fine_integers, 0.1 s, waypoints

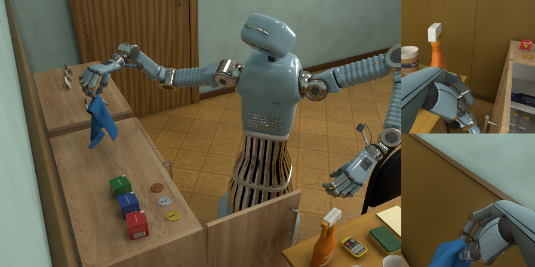R 429 -631 1090, 40 -12 -91, 87 -26 42, 0, tips 16 77 125, 25 89 127, 6 89 127, -11 90 122, -28 93 106. L 411 297 886, -26 -60 -75, -96 24 14, 45, tips 16 -59 127, 25 -120 128, 6 -120 127, -11 -121 122, -27 -123 106. Camera 1497 187 1787, -77 -27 -57, -33 95 -1
42864,-63112,108989,22292,16521,3597,0,1594,7731,12478,2511,8932,12675,601,8929,12750,-1098,9008,12211,-2775,9263,10608,41114,29733,88557,15697,-19106,4237,4485,1610,-5864,12737,2457,-11989,12756,648,-12008,12723,-1140,-12059,12223,-2711,-12320,10611

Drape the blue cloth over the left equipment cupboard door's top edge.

42927,-63036,108917,22350,16511,3555,0,1704,8324,12238,2364,8474,12539,606,8536,12573,-1098,9106,12220,-2765,9329,10601,41140,29751,88627,15656,-19158,4253,4592,1614,-5807,12722,2453,-11978,12759,676,-12013,12712,-1137,-12074,12194,-2781,-12370,10583
